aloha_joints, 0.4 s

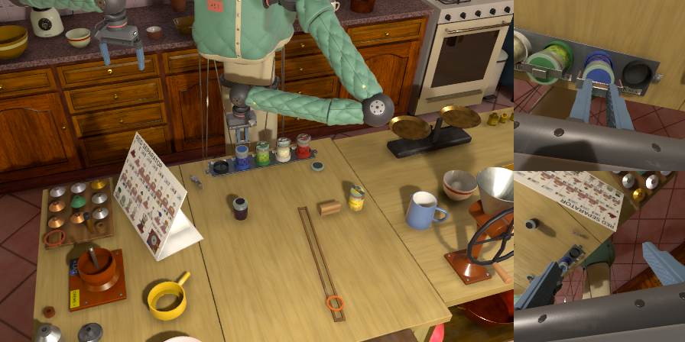R joints 96 53 -82 125 -80 98 -107, 613 -191 578, 0 0 -100, 0 -100 0, 110. L joints 43 47 -92 139 41 -91 124, 351 110 146, 0 0 -100, 53 -85 0, 19. Torso joints 940. Base. Camera 1821 592 1297, -73 -21 -65, -27 96 0
[0.748, 0.815, -1.605, 2.427, 0.715, -1.588, 2.170, 0.18, 1.671, 0.923, -1.427, 2.182, -1.397, 1.718, -1.865, 1.00, 0.940, 0.000, 0.000, 0.000]

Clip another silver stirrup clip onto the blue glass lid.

[0.726, 0.803, -1.615, 2.413, 0.686, -1.582, 2.182, 0.00, 1.671, 0.923, -1.427, 2.182, -1.397, 1.718, -1.865, 1.00, 0.940, 0.000, 0.000, 0.000]
